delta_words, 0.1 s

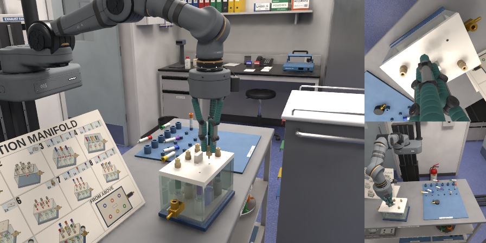R 62 321 760, 0 100 0, -37 0 -93, 11. Base. Camera 509, -1 31 95, 100 3 0

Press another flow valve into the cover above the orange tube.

R right 1 down 1 near 1 tipaway 0 close 11
